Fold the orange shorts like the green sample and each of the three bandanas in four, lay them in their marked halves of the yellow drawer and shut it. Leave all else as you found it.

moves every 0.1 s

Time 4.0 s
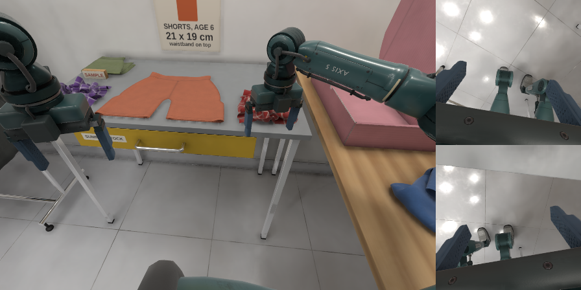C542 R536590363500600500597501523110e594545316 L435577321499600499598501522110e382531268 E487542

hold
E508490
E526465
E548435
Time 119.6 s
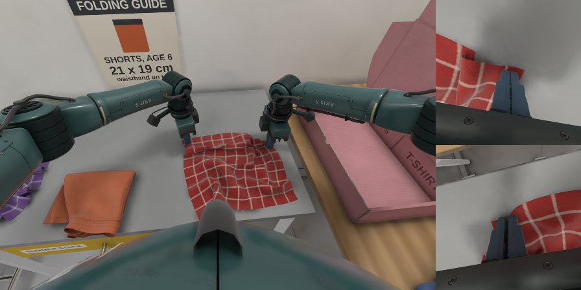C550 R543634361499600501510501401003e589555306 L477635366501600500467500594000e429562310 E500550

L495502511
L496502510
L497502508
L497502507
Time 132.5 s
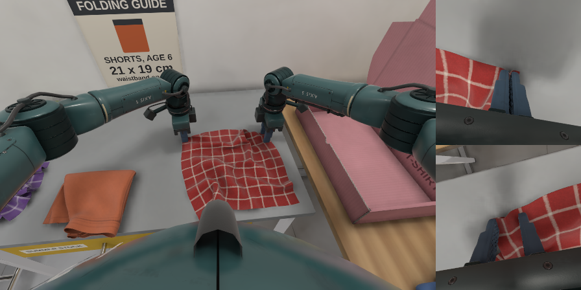C550 R541634371499600501510501401029e579557310 L475635368500600499484501599002e431561310 E500550

hold
R500504499499500500497
hold
R501505499500500499497
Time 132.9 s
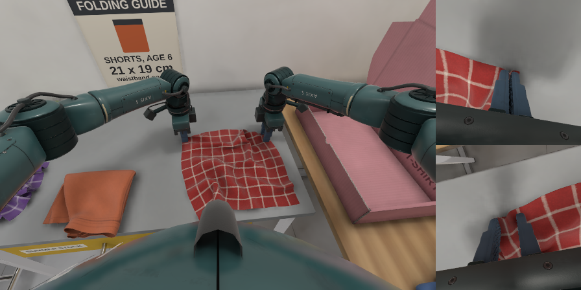C550 R540634371499600500510500401023e579557310 L475635368500600499484501599002e431561310 E500550

hold
R501505499499500500497
R500504499
R500504499499500500497
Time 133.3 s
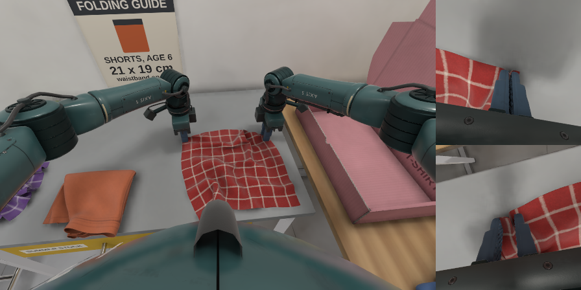C550 R541634371499600501510501400018e579557310 L475635368500600499484501599002e431561310 E500550

R500505499
R500505499499500500497
hold
R500504498499500499497
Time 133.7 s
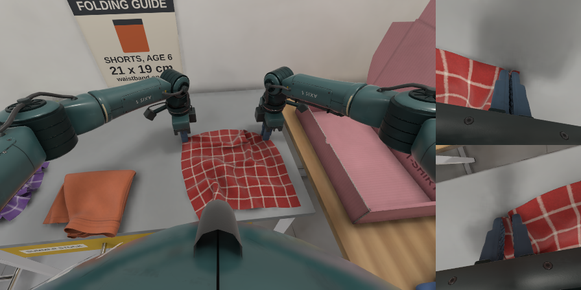C550 R541634371499600500510500400013e579557310 L475635368500600499484501599002e431561310 E500550

hold
R500505499500499500497
hold
hold
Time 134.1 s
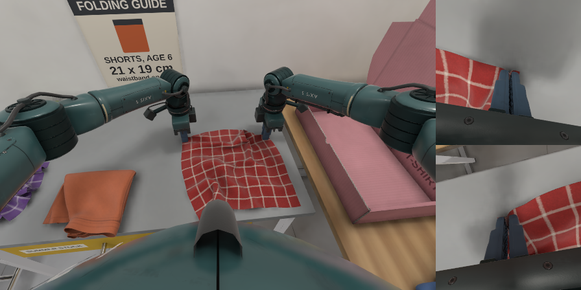C550 R541634371500600501510501401005e579557310 L475635368500600499484501599002e431561310 E500550

hold
R501504499
hold
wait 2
R500505500
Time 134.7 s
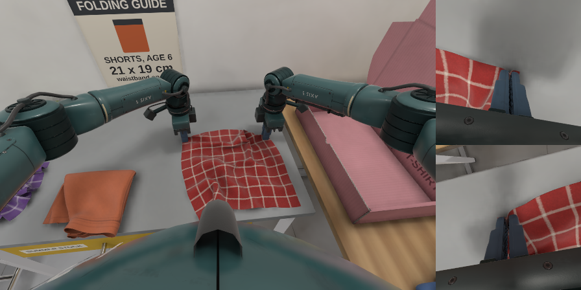C550 R541634371499600501511501401005e579557310 L475635368500600499484501599002e431561310 E500550

hold
hold
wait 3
R500504499499500500497 L500504500500500500497
hold
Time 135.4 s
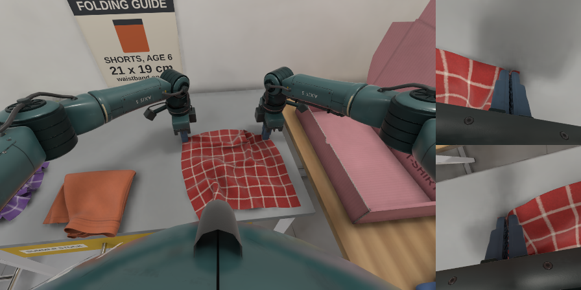C550 R541634371499600500510500401004e579557310 L475635368500600500484500599002e431561310 E500550

hold
R500504500500500500504 L499504500500499500504
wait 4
R501500500 L500500499500501501500
R502494502 L500494499500502501500
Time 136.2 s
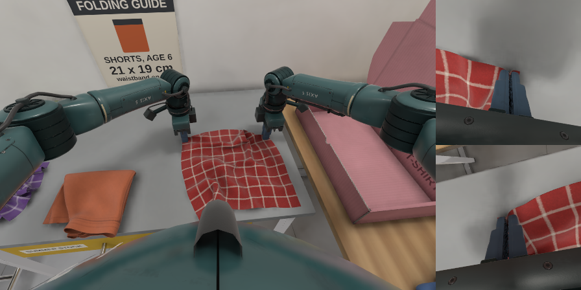C550 R541634370499600500510500401004e579556309 L475634367499600500484500599002e430561310 E500550

R503486503499501499500 L500484499500503500500
R504478504 L500476498500504499500
R504474503501500500500 L500473497501504500500
R504473501502500500500 L501472496502503501500
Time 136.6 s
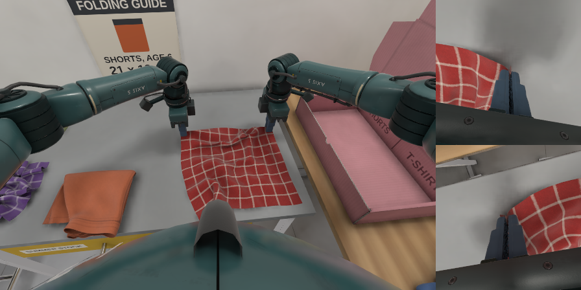C550 R543624372500600501510501400004e581552310 L475624366499600501490499599002e426557310 E500550

R503472499503500500500 L502471496503501501500
R503472498504500500500 L501472495504500500500
R503473497504500501500 L501472495504500500500
R503472496504500501500 L502472494504500500500
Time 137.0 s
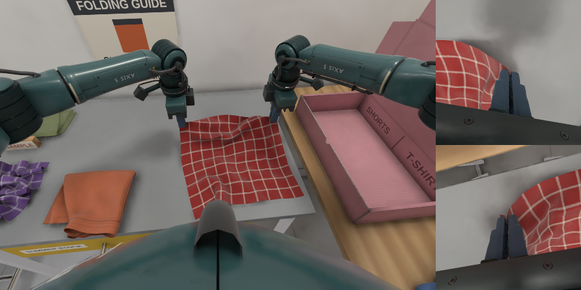C550 R544614371500600506510506401004e588546308 L475614365499600506490494599002e421552310 E500550

R503472494504500500500 L503471494504500501500
R503472493504500500500 L502472493504500501500
R503472493504500501500 L502472493504500500500
R503472493504500501500 L502473492504500500500
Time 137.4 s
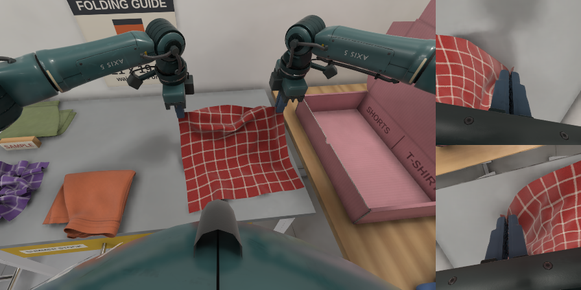C550 R545600368499599513510513401004e595540305 L477600361499599513490487599002e417546309 E500550

R502472493504500500500 L502473492504500501500
R502472493504500500500 L502472492504500501500
R502472493505500501500 L502472491505500501500
R502473492506500501500 L502473491506500500500
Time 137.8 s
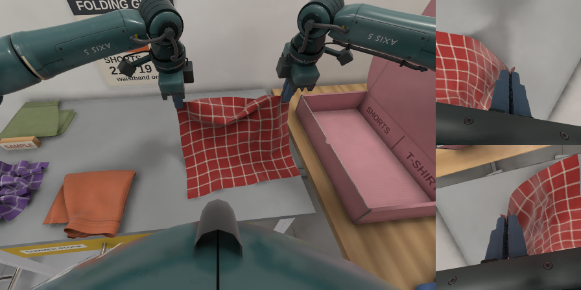C550 R546588365498598520510520403004e601535302 L477588358497598521490479597002e414541309 E500550

R503474491506500501500 L502473491506500500500
R502473491506500501500 L503473491506501501500
R502473491507500500500 L502473490506500501500
R502473490507500500500 L502474489506500501500
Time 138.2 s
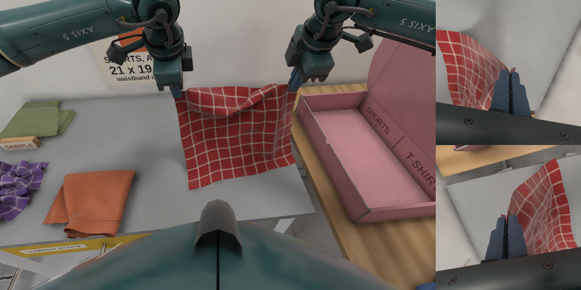C550 R547577361498595530509530405004e606531298 L478577354497595530491470595002e412535307 E500550

R502473489506500501500 L502474489507500501500
R502474489506500501500 L503474489507500501500
R502476489506500501500 L503475489506500501500
R502478489505500500500 L502477489505500501500
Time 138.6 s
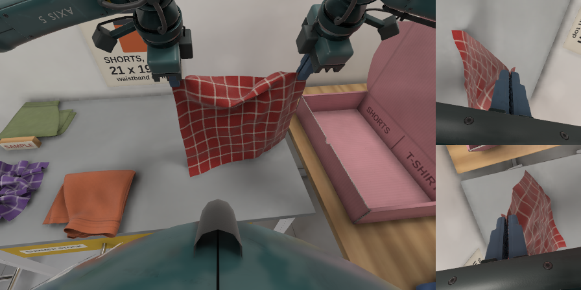C550 R548566356496592539509539408004e611527294 L479566349496592539491461592002e411530307 E500550

R501482491504500500500e506489492 L501483492504500500500
R501488494503500500500e504491494 L501488494503500500500
R500494497e502496497
Re500500500 L501498499
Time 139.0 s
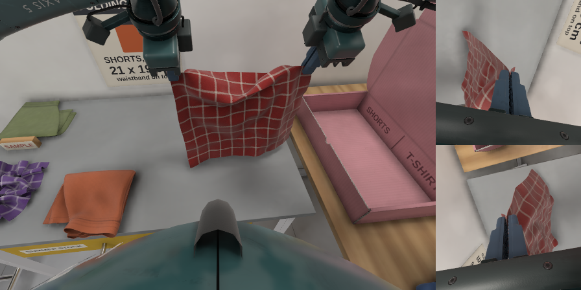C550 R548561354497591542509542410004e613524291 L480561347496591542492458590002e410527306 E500550

hold
R500500501
hold
hold
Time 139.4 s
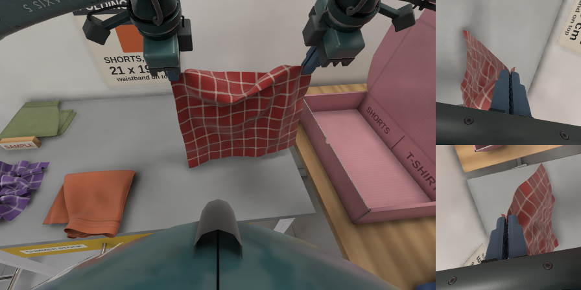C550 R548561354497591542509542410004e613524291 L480561347495591542491458590002e410527306 E500550

hold
hold
hold
hold
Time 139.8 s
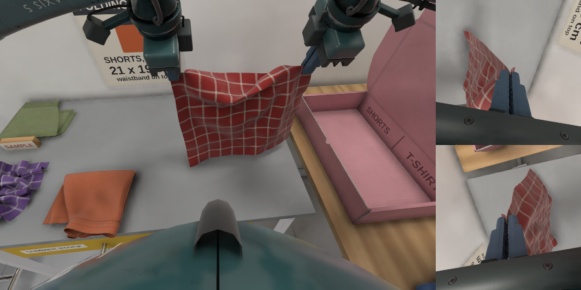C550 R548561354497591542509542410004e613524291 L480561347495591542491458590002e410527306 E500550

hold
hold
hold
hold
